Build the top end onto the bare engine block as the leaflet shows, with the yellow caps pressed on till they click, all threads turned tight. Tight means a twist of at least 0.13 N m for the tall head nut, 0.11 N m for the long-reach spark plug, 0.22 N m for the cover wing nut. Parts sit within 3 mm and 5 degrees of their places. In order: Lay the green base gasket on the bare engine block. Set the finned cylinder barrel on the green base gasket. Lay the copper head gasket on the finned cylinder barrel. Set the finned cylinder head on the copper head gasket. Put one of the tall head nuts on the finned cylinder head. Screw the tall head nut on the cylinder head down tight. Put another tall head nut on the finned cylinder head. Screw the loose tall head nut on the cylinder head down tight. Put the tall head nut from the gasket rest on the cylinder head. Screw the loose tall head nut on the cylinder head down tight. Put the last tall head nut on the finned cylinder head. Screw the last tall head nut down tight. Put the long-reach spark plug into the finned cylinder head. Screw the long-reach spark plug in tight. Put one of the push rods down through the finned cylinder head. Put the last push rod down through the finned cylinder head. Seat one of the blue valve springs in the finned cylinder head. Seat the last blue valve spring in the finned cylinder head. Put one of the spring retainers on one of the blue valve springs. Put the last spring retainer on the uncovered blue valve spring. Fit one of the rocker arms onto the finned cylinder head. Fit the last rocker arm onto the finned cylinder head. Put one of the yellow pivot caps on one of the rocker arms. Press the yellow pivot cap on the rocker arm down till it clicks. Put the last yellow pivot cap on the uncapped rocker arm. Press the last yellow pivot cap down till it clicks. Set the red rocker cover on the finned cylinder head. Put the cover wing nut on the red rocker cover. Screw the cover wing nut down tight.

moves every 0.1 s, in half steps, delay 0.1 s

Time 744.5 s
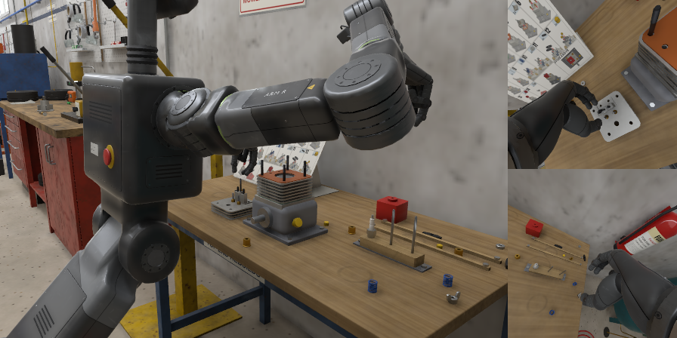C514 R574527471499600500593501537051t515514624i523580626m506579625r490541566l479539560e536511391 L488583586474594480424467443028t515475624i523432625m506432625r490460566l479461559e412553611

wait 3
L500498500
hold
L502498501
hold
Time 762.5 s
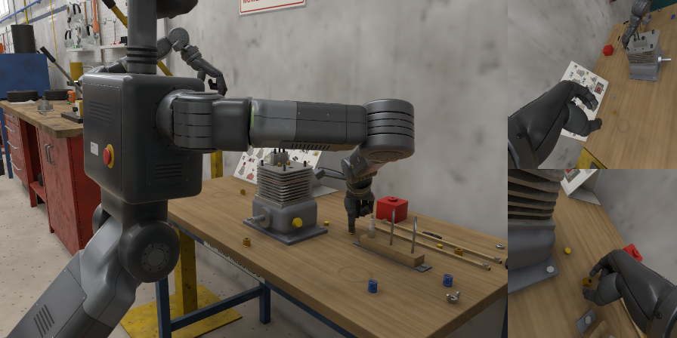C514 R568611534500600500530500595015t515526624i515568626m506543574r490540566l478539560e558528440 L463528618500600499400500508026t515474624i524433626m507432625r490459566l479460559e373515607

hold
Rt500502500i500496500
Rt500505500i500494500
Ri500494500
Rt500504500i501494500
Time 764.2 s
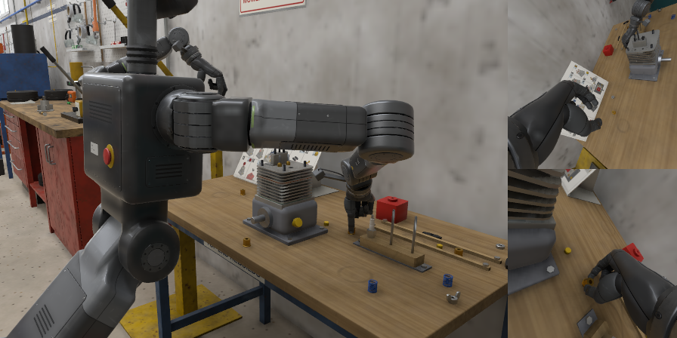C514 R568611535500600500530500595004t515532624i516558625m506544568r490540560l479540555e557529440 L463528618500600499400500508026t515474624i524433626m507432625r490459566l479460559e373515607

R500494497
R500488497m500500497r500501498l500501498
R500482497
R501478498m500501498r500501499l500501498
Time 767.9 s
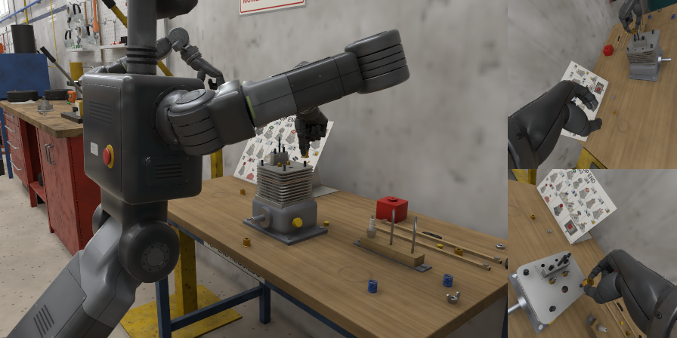C514 R535558543500600500540500592005t515532624i516558625m506545563r490542556l478542551e554499447 L463528618500600499400500508026t515474624i524433626m507432625r490459566l479460559e373515607

R501508498
R500506497
R500508497
R500514497
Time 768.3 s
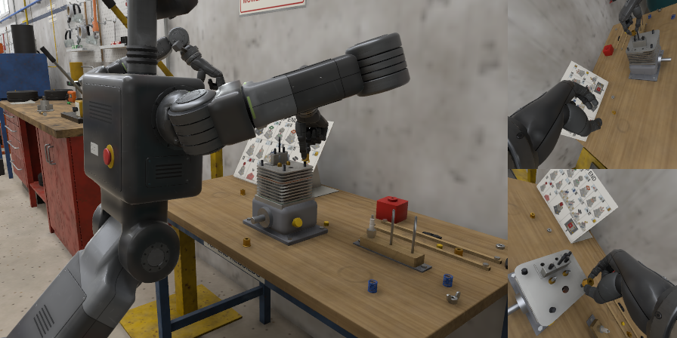C514 R535560543500600500540500592005t515532624i516558625m506545563r490542556l478542551e554500447 L463528618500600499400500508026t515474624i524433626m507432625r490459566l479460559e373515607

R500518497
R501514498
hold
hold
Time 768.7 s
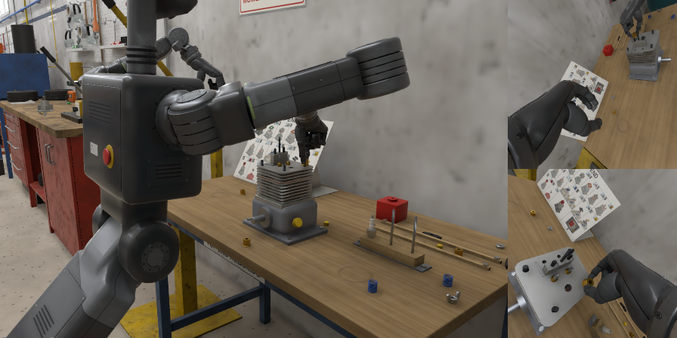C514 R535563543500600500540500592005t516531624i516558625m506545563r490542556l478542551e555502448 L463528618500600499400500508026t515474624i524433626m507432625r490459566l479460559e373515607

R503500500499544502500t501513496i502489496r500501500
R504500498499588502500t500504499i500496499r500501500
R504500498500610500500t500501500i500499500r500499500
R504500498501614498500t500501500r500499500
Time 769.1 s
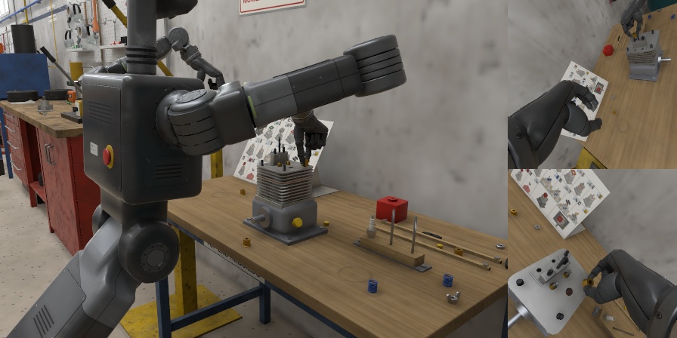C514 R535563543499600500564501577006t515531624i516558625m506545563r490543556l478542551e554500453 L463528618500600499400500508026t515474624i524433626m507432625r490459566l479460559e373515607

R504500495501614498500t501502500i500499500
R504498495498614499500
R501498496498614499500e459492594
R501500496498614499500t502505499e453484587
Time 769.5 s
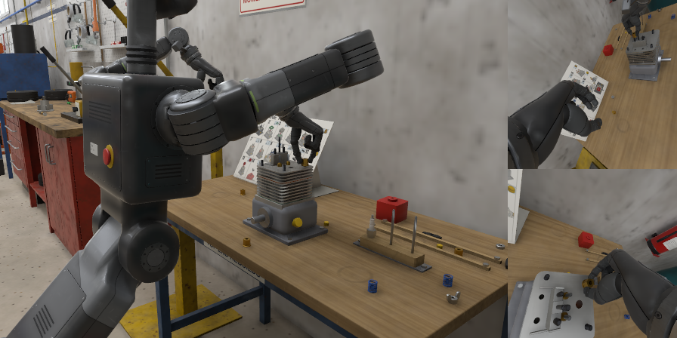C514 R536564543499600501600501510009t514528625i516558626m506545563r490542556l478542551e548497472 L463528618500600499400500508026t515474624i524433626m507432625r490459566l479460559e373515607

R501500496498614499500t503505499e445470576
R501498496500614500500t503506499i500498499e450480567
R501496496500614500500e456488555
R501498496500612500500t504507498e468504546
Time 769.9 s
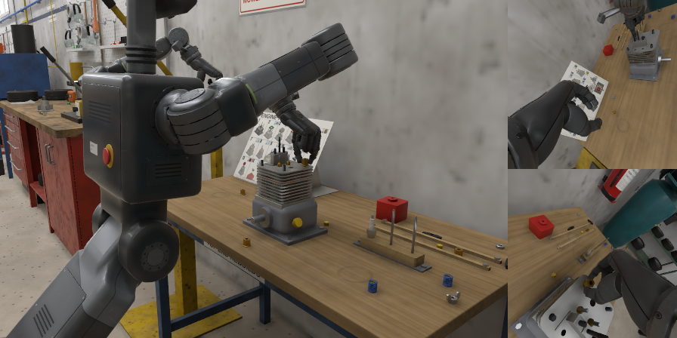C514 R535564542501600501577500436008t514529625i516559626m506545563r490542556l478542551e539493487 L463528619500600499400500508026t515474624i524433626m507432625r490459566l479460559e373514607

R500498497500612500500t504507498
R500498497502612501500t504507498
R499498494502614501500t504507498i501497499
R499498494502604501500i501496499e511518498
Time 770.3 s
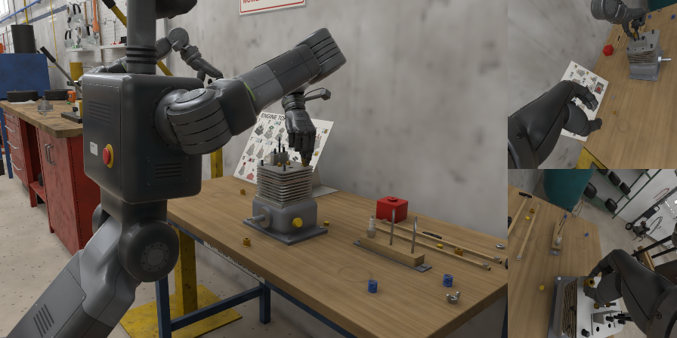C514 R535564542501600500509500400007t516530624i516559626m506545563r490542556l478542551e535496494 L463528619500600499400500508026t515474624i524433626m507432625r490459566l479460559e373514607

R497498498499568502500t498504499i501495498m500499511r500498510l501497509
R496496499500528500500t497507498i501491497m500499509r500499508l501498507
Rt497512497i502486495m500500504r500500503l501499503
R496496499502500501500t498515496i502484494m500500497r500500497l501501498
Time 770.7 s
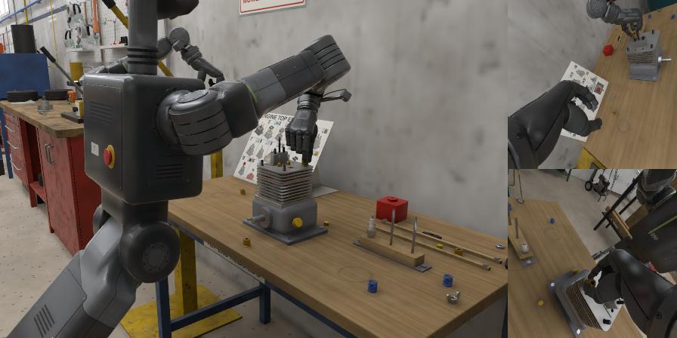C514 R535564542501600499460499408003t517532624i516558625m506543571r490540563l479539557e537499493 L464528618500600499400500508026t515474624i524433626m507432625r490459566l479460559e373515607

Rt499515495r500500497
Rt499513496i502487495m500500497r500500497l500500498
Rt498509497i501490497m500500497l500500498
Rt498507498i501492498m500500497r500501497l500500498
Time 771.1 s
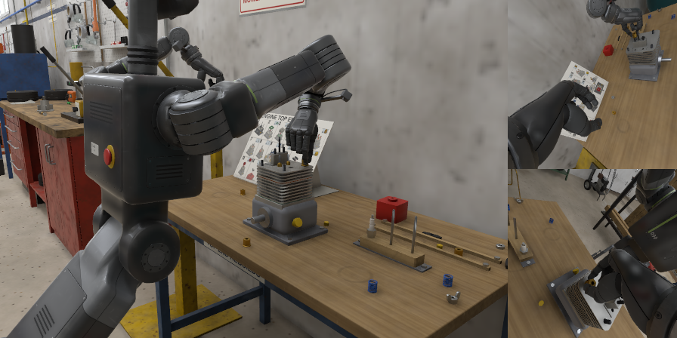C514 R536564542501600499459500409002t517533624i516557625m507544568r490541560l479540555e537499493 L463528618500600499400500508026t515474624i524433626m507432625r490459566l479460559e373515607

Rt498505498i501494498m500500497l500501498
Rt499503499i501497499m500500499r500500499l500500499
R496496499t500501500i500500499m500500502r500499501l500500501
R496494502502474501500t500499500i500501500m500500502
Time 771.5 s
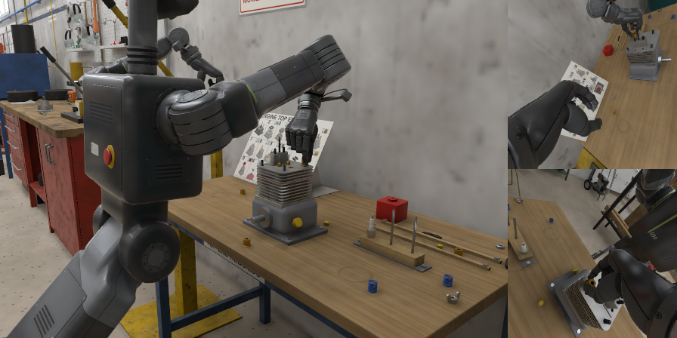C514 R535564542501600499459500409004t517532624i516558625m507544564r490541558l478540552e537499493 L463528618500600499400500508026t515474624i524433626m507432625r490459566l479460559e373515607

R494494505502432501500i499501500
R494494505502400501500t499498500i499501500
R496496502502386501500t500498500i500501499
R498498499500384500500t499495500i500505499m500500502r500500502l500500502
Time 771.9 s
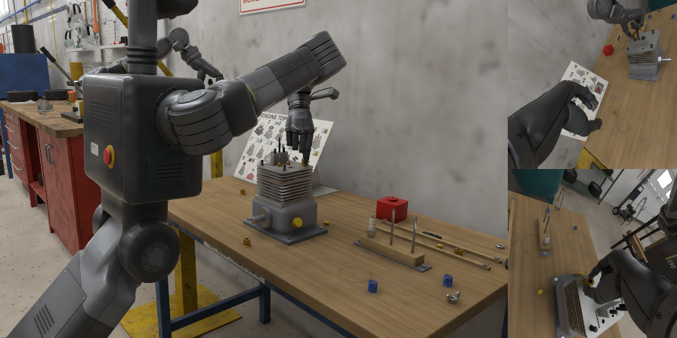C514 R535563543500600500506500400008t517530624i515562626m507544566r490540559l478540554e535497495 L463528619500600499400500508026t515474624i524433626m507432625r490459566l479460559e373515607

R500496497500384500500t499497500i500505499m500500505r500500504l500500503e500462477
R501496496500384500500i499505499m500500505r500500504l500500503
R502496497500388500500t499500500i500502500m499500505r500500504
R501498496500388500500i500500501r500500502l500500502
